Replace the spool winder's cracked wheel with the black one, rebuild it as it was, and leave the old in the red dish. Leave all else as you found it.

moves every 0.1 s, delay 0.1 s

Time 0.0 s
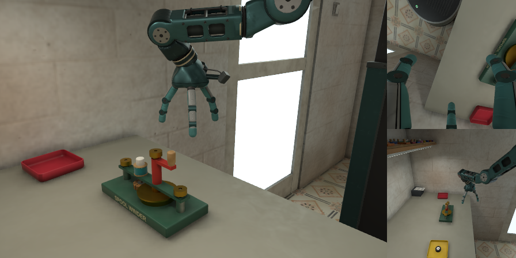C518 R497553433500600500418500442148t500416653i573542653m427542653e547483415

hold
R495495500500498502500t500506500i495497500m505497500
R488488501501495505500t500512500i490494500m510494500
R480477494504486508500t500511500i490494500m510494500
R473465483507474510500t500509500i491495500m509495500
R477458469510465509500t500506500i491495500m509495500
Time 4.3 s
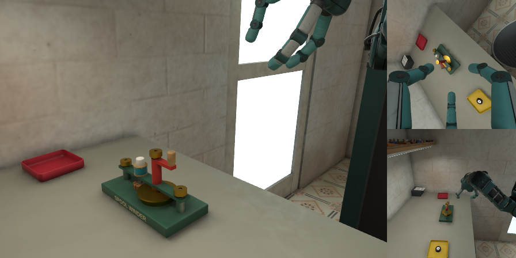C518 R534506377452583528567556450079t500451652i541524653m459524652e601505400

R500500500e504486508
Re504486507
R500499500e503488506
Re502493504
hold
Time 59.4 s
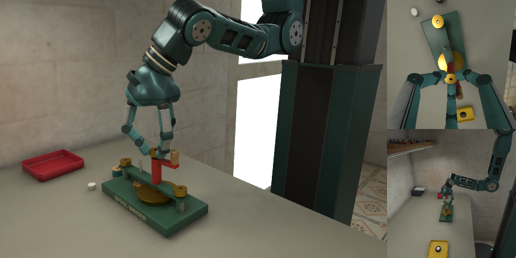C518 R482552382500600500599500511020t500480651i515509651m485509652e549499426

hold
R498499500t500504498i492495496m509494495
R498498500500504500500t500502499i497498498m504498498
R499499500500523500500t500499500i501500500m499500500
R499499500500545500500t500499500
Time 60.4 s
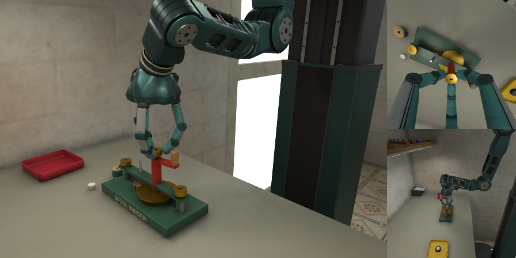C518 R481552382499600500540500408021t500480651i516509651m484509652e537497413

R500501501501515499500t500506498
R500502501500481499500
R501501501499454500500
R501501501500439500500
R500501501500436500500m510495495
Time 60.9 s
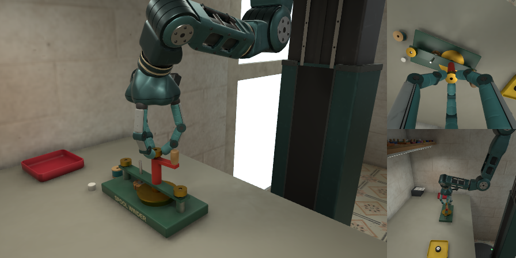C518 R481552382500600500576500435020t500481651i515509651m485509652e541498417

R500501501500435500500
R500501501500438500500t500504498i492495496m508496496
R499500501500458501500t500501500i497498499m503498499
R499499501499484501500t500499500i501500500m499500500
R500499501499517501500i501501500
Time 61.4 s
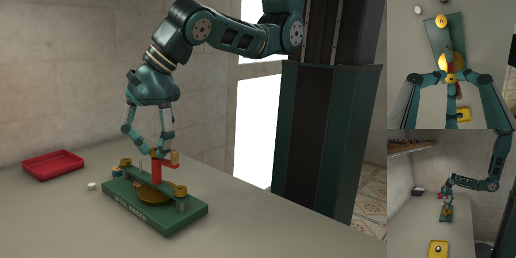C518 R481552382500600500600500508023t500479651i516509652m483510652e549499426

R500500500500543500500t500498500i502501500m499501500
R499500499500558500500
R499500499500562500500t500497501i500500501
R499500499500563500500i497499501
R500500499501561500500
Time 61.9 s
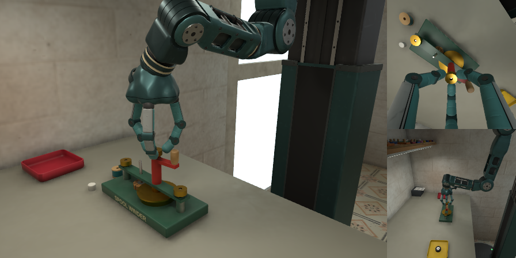C518 R481552382500600499567500426027t500476652i517510652m482510652e539497416

R500500500501543500500i496498500
R499501500t500502500i497498498m504498499
R499502500500484499500t500506498i492496495m508496496
R500501500499456499500t500509497i489494494m511494495
R500500501500440500500t500507497
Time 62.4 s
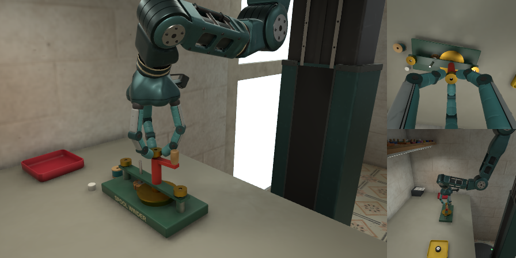C518 R481552382501600500567499426021t500480651i516509652m485509651e538497414

R500500501500436501500
R500500501500436501500t500504498
R500500501499438500500i491495496m507496497
R499499500499456501500t500502500i496498499m503498499
R499498500499481501500t500501500i501500500m499500500
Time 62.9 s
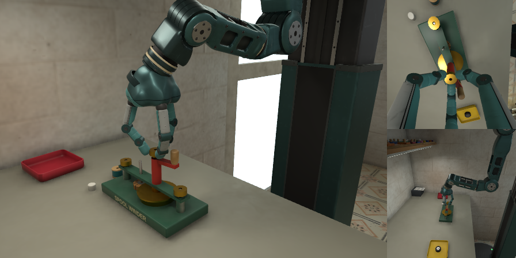C518 R482552382501600500600499508021t500480651i516509652m485509651e549499426

R499498500500514501500t500499500i501501500
R499499500500542500500t500498499i502501499m499501499
R499499499500558500500
R499500499500562500500t500498502i500500501m499501501
R500500500500563500500t500505502i497498501m498501501
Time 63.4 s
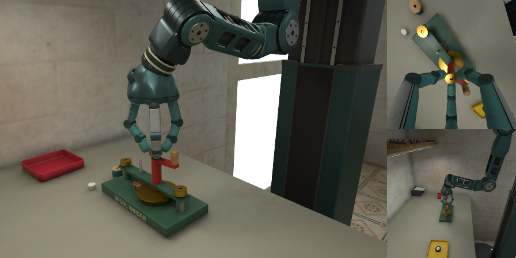C518 R481552382500600500577500436027t500477652i518510652m482510652e542498419

R500500500500563500500t500508501
R500500500501546500500t500505500i495497499
R500501500t500501499i497498498m502499499
R501501499500487499500t500503498i492495496m506496498
R500501499500459499500t500507496i489494494m510494496
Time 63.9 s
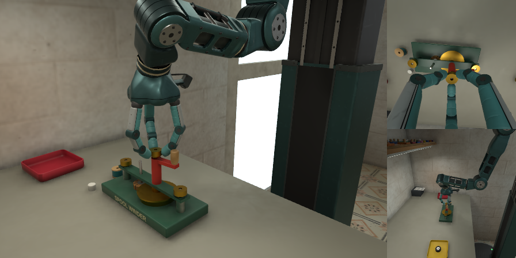C518 R481552382500600500542500409022t500481653i516509653m482510652e536496412

R500501500500442500500t500506497i491495496m507496497
R500500500500437500500
R500500500500437500500t500507497i490494495m506496497
R500500500500437500500t500508497m508496497
R499500500499454501500t500509496i489493494m508495496
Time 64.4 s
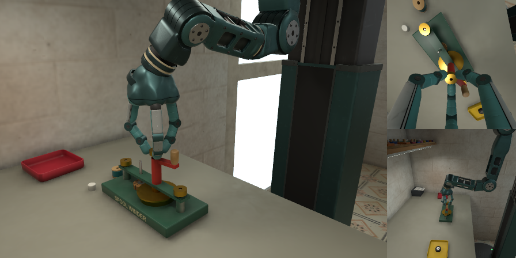C518 R481552382501600501600499502021t500481652i515509652m483510651e547499424

R499500500499478501500
Rt500508497i490494495
Rt500505498i493495497m505497498
Ri493496497
R500499500t500502499i497498498m502499499
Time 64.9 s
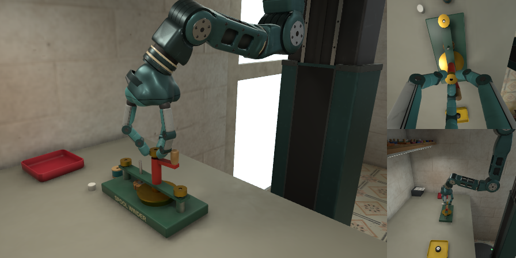C518 R481552382500600500599500512021t500481652i516509653m483510652e549499426

R500498500500501500500t500499500i500500499m500500499
R500499500500517500500i501500500m499500500
R500499500500540500500t500499500i501501500m499501500
R500500500500556500500t500498500i502501500m498501500
R500500500501562500500t500499500i501500500m499501501
R500500499501563500500t500501500m503498501
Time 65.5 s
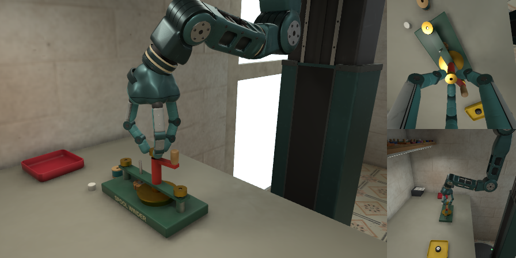C518 R481552382500600499590500456026t500479652i518510652m481511652e543498419

R500500499500563500500t500501500m503498501
R499500500500548500500t500501500m504498500
R499501501501524499500i499499499m501499499
R500501500501491499500t500504498i494497497m505497497
R501501500500461499500t500508497i490494495m509495495
